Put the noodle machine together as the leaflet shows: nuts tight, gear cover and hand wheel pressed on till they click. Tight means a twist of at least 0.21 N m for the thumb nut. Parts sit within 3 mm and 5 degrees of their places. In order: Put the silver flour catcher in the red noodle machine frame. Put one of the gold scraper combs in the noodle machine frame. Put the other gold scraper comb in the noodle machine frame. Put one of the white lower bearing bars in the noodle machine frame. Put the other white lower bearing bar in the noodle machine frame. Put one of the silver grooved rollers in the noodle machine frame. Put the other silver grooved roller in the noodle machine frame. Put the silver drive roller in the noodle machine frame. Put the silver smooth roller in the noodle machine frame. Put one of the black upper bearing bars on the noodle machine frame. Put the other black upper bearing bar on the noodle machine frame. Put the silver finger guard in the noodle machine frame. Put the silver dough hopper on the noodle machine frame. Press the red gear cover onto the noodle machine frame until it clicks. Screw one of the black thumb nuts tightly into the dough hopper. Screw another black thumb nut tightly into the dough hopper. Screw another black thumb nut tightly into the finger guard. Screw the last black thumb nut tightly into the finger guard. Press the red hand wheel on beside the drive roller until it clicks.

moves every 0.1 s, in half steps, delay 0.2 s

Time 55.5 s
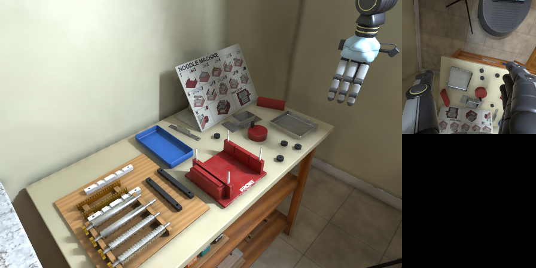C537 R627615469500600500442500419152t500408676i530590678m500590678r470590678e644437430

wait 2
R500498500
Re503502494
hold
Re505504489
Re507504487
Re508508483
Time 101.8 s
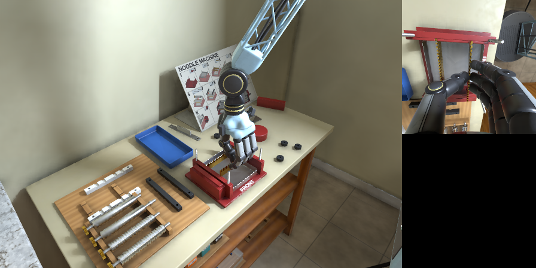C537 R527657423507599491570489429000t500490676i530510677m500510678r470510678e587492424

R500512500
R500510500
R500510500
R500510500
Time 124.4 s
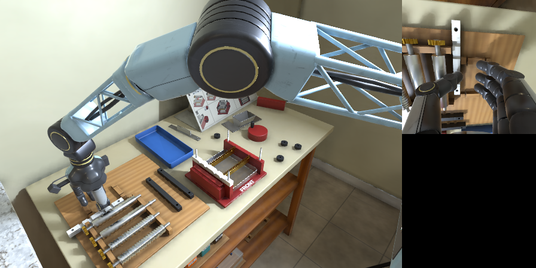C537 R418670389493600507429490570027t500475675i530524678m500525678r470524678e515539350

R477508476t500497501
R480506478t500496502
R482500480
R486488483t500495502
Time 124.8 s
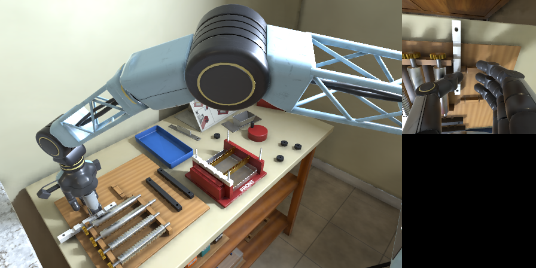C537 R413670384494600507429491570026t500475675i530524678m500525678r470524678e513544348

R488476485
R481474474t500499500
R471486457t500501499
R474500446498500498500t500502499
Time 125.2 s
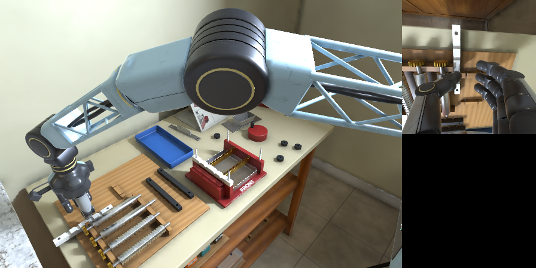C537 R409666380493600507429490570030t500471677i530524678m500525678r470524678e513544346

R486508447495500494500
R500508460493500493500
R505508471493500495500
R504504485496500496500
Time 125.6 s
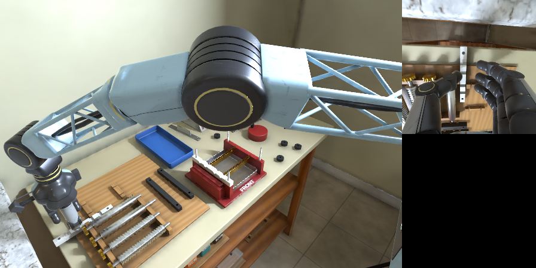C537 R406667369497600505429494570029t500473676i530524678m500525678r470524678e512550343

hold
hold
hold
hold
R500506502
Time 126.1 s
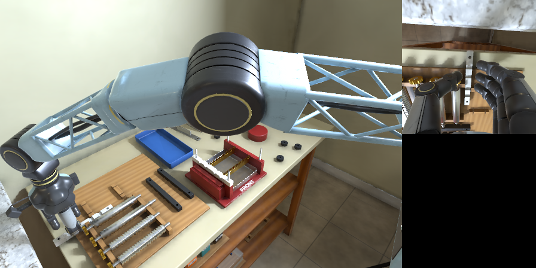C537 R407667367498600503429497570029t500473676i530524678m500525678r470524678e512551343

R500514502
R500526502
R498530502
R500526502
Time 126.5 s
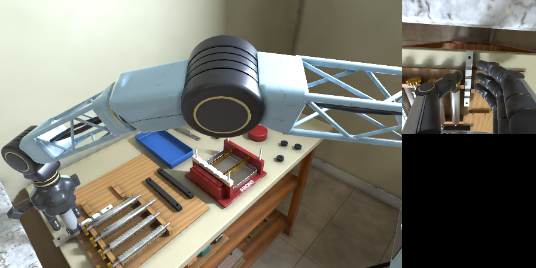C537 R407670368498600503429497570029t500473676i530524678m500525678r470524678e511553344

R500514502
hold
hold
hold
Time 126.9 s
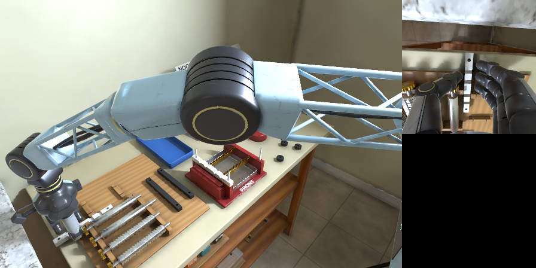C537 R406674368498600503429497570029t500473676i530524678m500525678r470524678e511556344

R500502500t500504500i500497500m500496500r500496500
Rt500505500i500495500m500494500r500494500
Rt500505500
R500500500t500505500i500495500m500494500r500494500
Rt500505500i500495500m500494500r500494500
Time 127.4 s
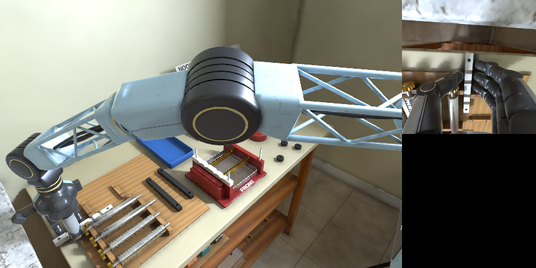C537 R406674368498600503429497570020t500476676i530520678m500520679r470520678e511556344

Rt500505500i500495500m500494500r500494500
Rt500502500i500495500m500494500r500494500
Ri500499500m500498499r500498499
Rt500508497i500497499m500496498r500496498
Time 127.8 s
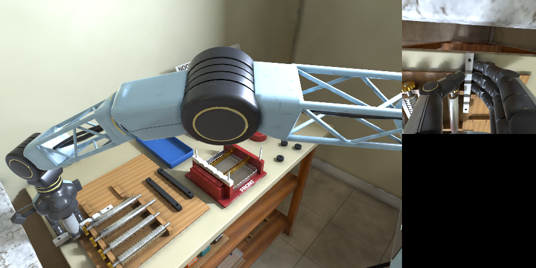C537 R406674368498600503429497570013t500479676i530516678m500515679r470515679e511556344

R502500500t500514494i500495497m500493496r500494496
R502496500t500518492i500492496m500491496r500492496
R500490502t500517493r500492497
R500476502
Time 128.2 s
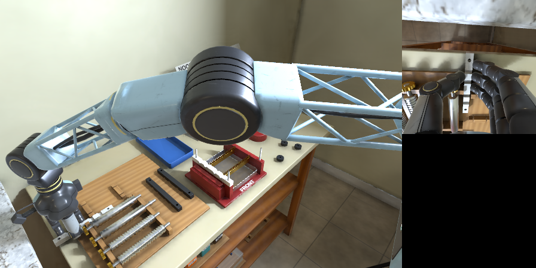C537 R407674368498600503429497570011t500481676i530515678m500515678r470514678e511556344

R504464504r500491497
R513454509500504500500
R528450517500510500500
R548452533500518500500e519418490
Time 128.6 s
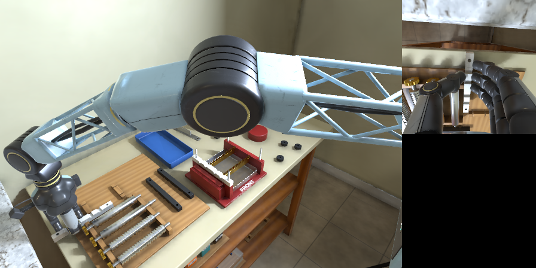C537 R408667369498600503430497571010t500481675i530515677m500515678r470514678e512549344

R567460545500526500500
R582468556500532498500
R591470563500534498500
R595472564500534498500
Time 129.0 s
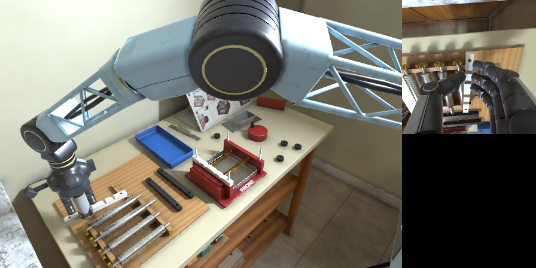C537 R421659377498600503443496582010t500481675i530515677m500515678r470514678e517531343

R597472564500534498500
R595474564500536498500
R595474564500536498500
R595474562500534498500
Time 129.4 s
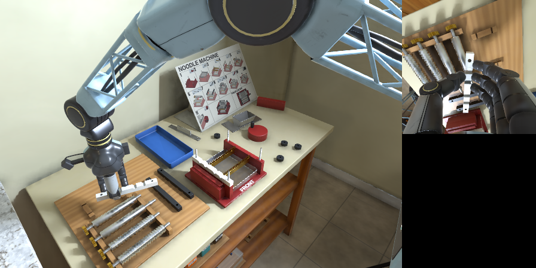C537 R441653391498600503467497594010t500481675i530515677m500515678r470514678e524514345

R595474564502534498500e529452507
R595474564502536496500e529456507
R593474562500536498500e530458513
R593474564500534498500
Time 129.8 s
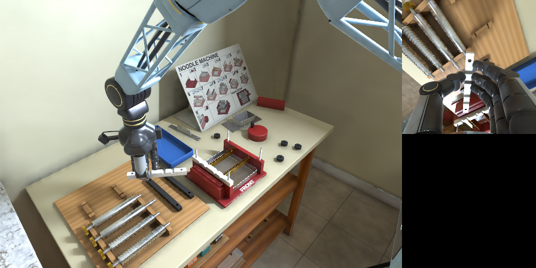C537 R462648405500600504492496600010t500481675i530515677m500515678r470514678e531502348

R596474566500534498500
R595474564500534498500
R595474564500536498500
R595476562500536498500
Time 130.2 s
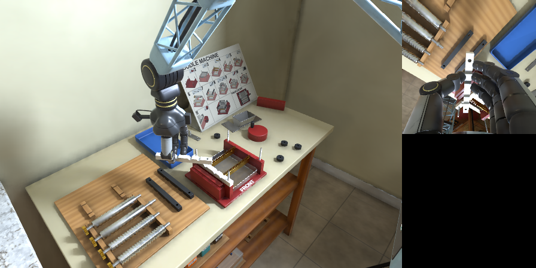C537 R482642418500600503518497598010t500481675i530515677m500515678r470514678e538493353

R593476562500534498500
R593474562500534498500
R595474564500534498500e522480520
R595476564500534498500
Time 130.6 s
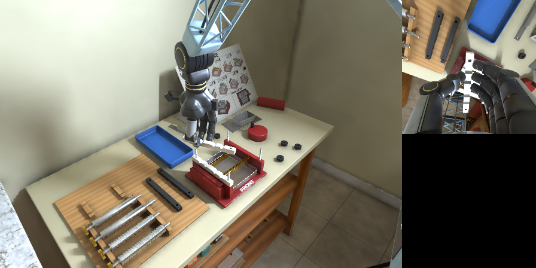C537 R502637431501600503543497590010t500481675i530515677m500515678r470514678e545487359

R593478562500534498500
R585486557500532498500
R574500550500528498500
R554522534502520498500
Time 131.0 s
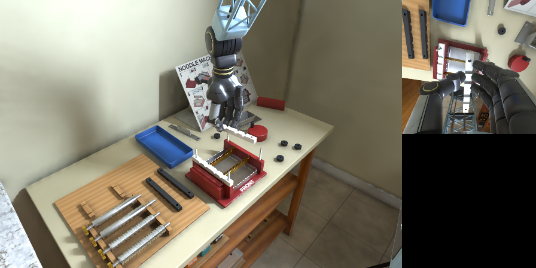C537 R522632444502600502564497577010t500481675i530515677m500515678r470514678e550483365

R535540522502512498500
R517544510500506500500
R507540505500502500500
R502528502
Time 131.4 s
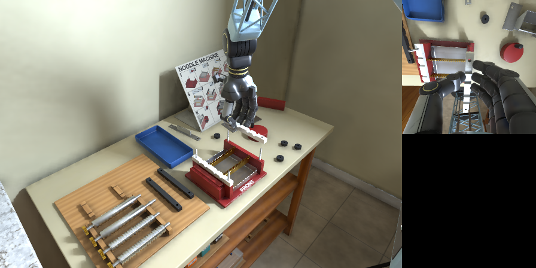C537 R530639450503600502572497570010t500481675i530515677m500515678r470514678e549486371

R498514500
hold
hold
hold
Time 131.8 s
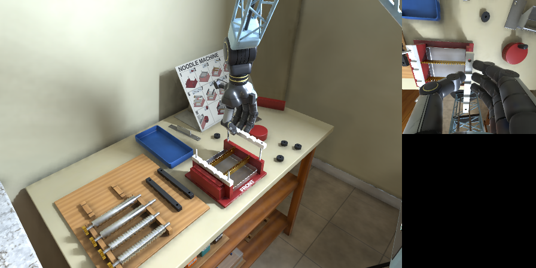C537 R530643450503600502572496570010t500481675i530515677m500515678r470514678e547488373

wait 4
R500502500
R500506502500498498500
R500508502502498496500
R500508502
R500508500
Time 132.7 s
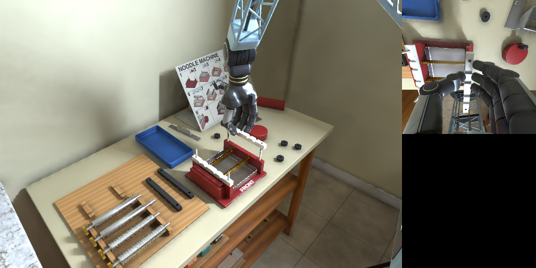C537 R530644451505600502571495570010t500481675i530515677m500515678r470514678e546489373

R502508500
R502510500
R500512500
R500512500
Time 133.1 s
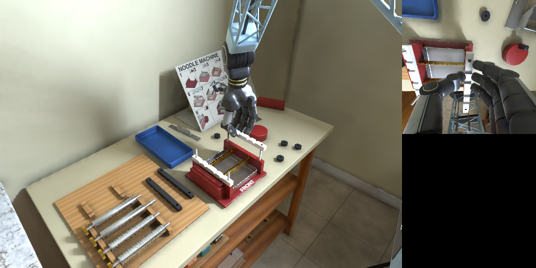C537 R531646451505600503571495570010t500481675i530515677m500515678r470514678e545491373

R500512500
R500510500
R500510500
R500510500
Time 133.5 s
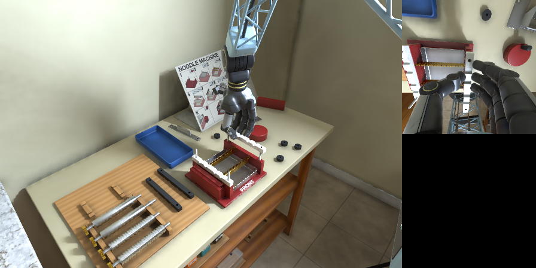C537 R530649450505600503571495570010t500481675i530515677m500515678r470514678e544492374

R502512500
R502510500
R500510500
R500510500
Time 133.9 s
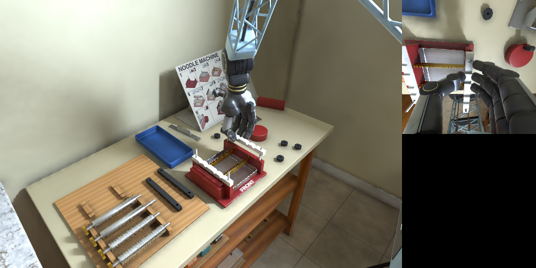C537 R531651450505600503571495570010t500481675i530515677m500515678r470514678e544493375

R500512500
R500512500
R500512500
R500512500
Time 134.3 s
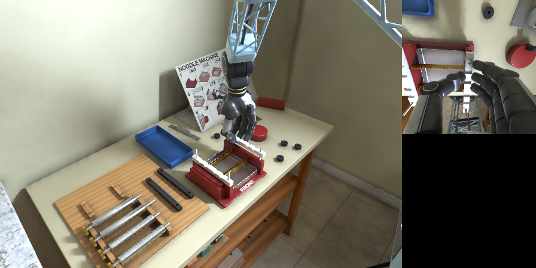C537 R531654451505600503571495570010t500481675i530515677m500515678r470514678e543495377

R500510500
R500510500
R500510500
R500510500
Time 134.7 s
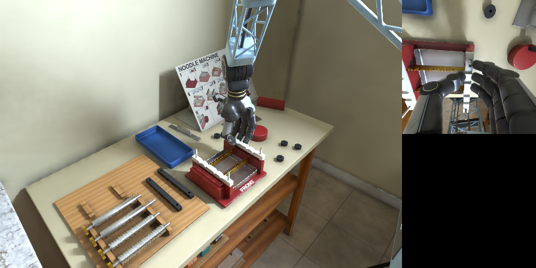C537 R530656451505600503571495570010t500481675i530515677m500515678r470514678e542496378

R500510500
R502508500
hold
R500502500
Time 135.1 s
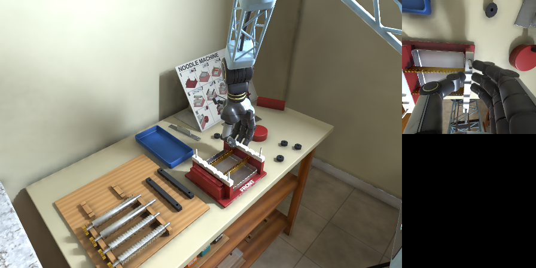C537 R531658451505600503571495570010t500481675i530515677m500515678r470514678e542497379

hold
Rt500515494i500493498
R500504500t500507497i500497499m500496498r500496498
Rt500499500i500499500m500500501r500500501
Ri500501500m500501500r500501500
hold
R500502500t500499500i500501500m500501499r500501499
Rt500498500i500502500m500502500r500502500
R500498500t500494500i500506500m500506500r500506500
R500492500t500489500i500509500m500510500r500511500
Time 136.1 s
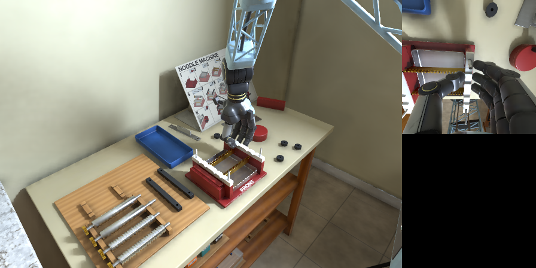C537 R531658451505600503571495570015t500479675i530517678m500517678r470516678e542497379

R500480500i500508500
R502464500t500495500r500506500
R500448498500498500500t500500501e513472470
R495438492500496500500
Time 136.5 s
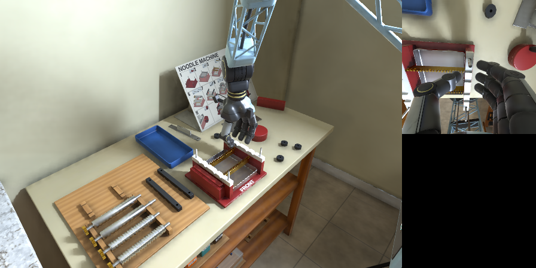C537 R531654451505600503571495570033t500470675i530526678m500526678r470526678e543495377

R484444478502490500500t500501500
R472458461502482502500
R455482438502470504500
R441502418504462504500
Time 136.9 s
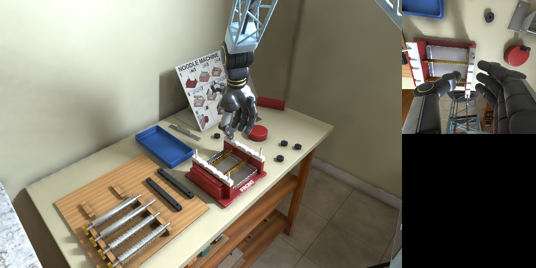C537 R528644447504600504567494574033t500471676i530527678m500527678r470527678e546489371

R431516403506456503500
R425522397506452503500
R424524395506450503500
R424524395508450503500
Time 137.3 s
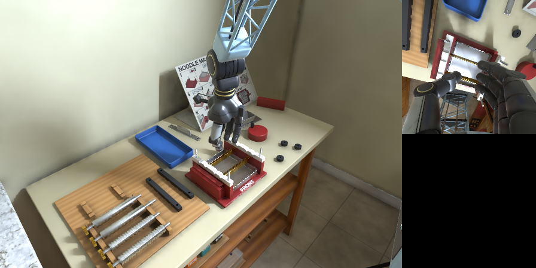C537 R513645427499600509539493592033t500471676i530527678m500527678r470527678e548484359

R426524395508452503500
R426526395508452503500
R424526395508452503500
R424524395508452503500
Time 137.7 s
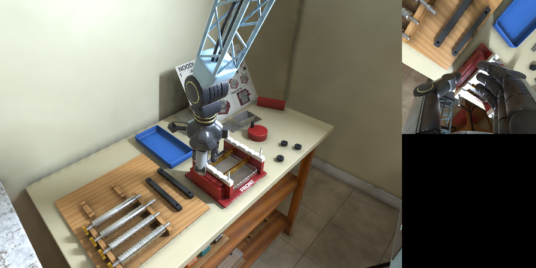C537 R497651405494599513504487599033t500471676i530527678m500527678r470527678e545486347

R426524395510452501500
R426526395510452501500
R424526395510452501500
R424524395512452501500
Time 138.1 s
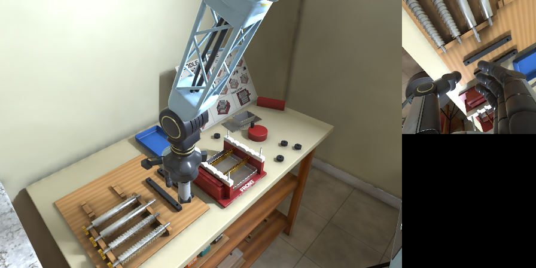C537 R480656383488598517469480593033t500471676i530527678m500527678r470527678e540491333

R431524401512454501500
R438522410510460501500
R452518431508468501500
R467510453506478501500
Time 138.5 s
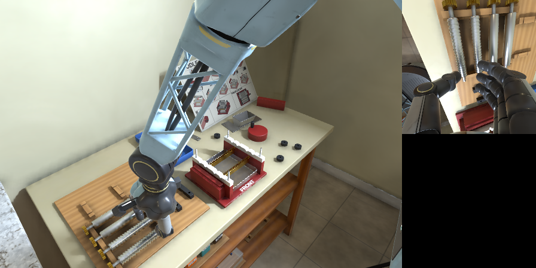C537 R465661362482596520440473576033t500471676i530527678m500527678r470527678e536499318

R481504474502488500500
R491502491500494500500
hold
hold
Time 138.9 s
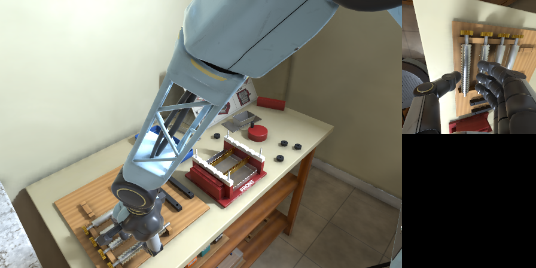C537 R460663355480596521432471568033t500471676i530527678m500527678r470527678e535501314

hold
hold
hold
R500506500
R500514500
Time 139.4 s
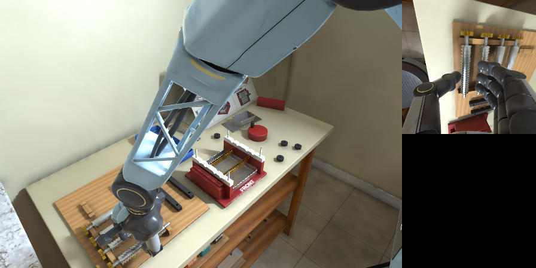C537 R460663355480596521432471567033t500471676i530527678m500527678r470527678e535501314

R500526500
R500534500
R502532500
R502524500
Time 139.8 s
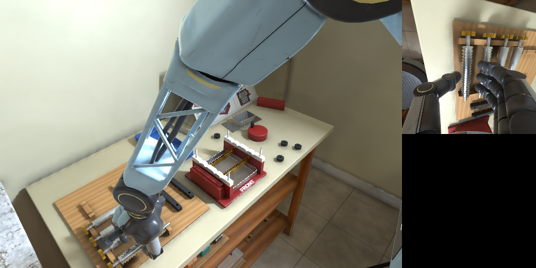C537 R460668355480596521432471568033t500471676i530527678m500527678r470527678e533505314

R502514500
hold
R500500500
hold
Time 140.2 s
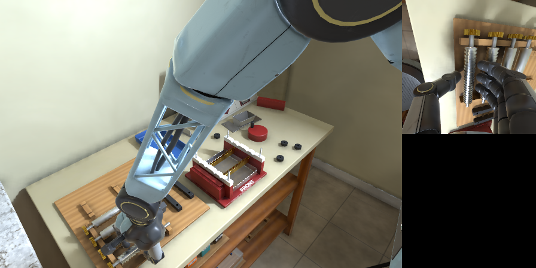C537 R460671355480596521432471568033t500471676i530527678m500527678r470527678e531507314

hold
Rt500503500i500497500m500496500r500496500
R500502500t500504500i500496500m500495500r500495500
Rt500504500i500496500m500495500r500495500
R500498500t500504500i500496500m500495500r500495500
Rt500504500i500496500m500495500r500494500
R502498500t500504500i500496500m500499499r500498499
